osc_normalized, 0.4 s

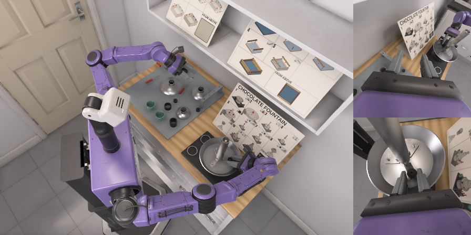R 584 -60 114, -46 56 -69, 77 64 0, 28. L 471 341 337, 73 -43 -53, -51 -86 0, 47. Base. Camera 199 -490 1325, 12 52 -85, 98 -22 0

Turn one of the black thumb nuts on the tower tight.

[-0.106, 0.083, 0.002, 0.000, 0.000, 0.000, 0.40, 0.000, 0.000, 0.000, 0.000, 0.000, 0.000, 0.01, 0.000, 0.000, -0.002]
